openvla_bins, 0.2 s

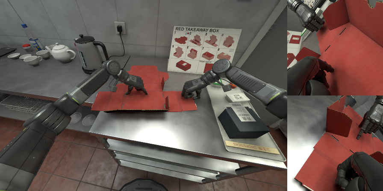R 252 23 619, 0 68 73, -100 -1 1, 11, tips 16 13 108, 19 35 73, 6 44 74, -10 40 66, -21 39 60. L -36 -12 649, 5 54 84, -100 2 5, 76, tips 15 18 118, 15 -101 125, 6 -44 75, -10 -40 66, -22 -39 60. Base. Head 0 38. Camera 1276, 0 -69 -73

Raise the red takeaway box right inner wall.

127 126 126 128 128 128 21 128 128 128 128 128 128 128 128 128 128 128 128 128 128 128 128 128 128 128 128 128 160 128 128 128 128 128 128 128 128 128 128 128 128 128 128 128 128 128 128 128 128
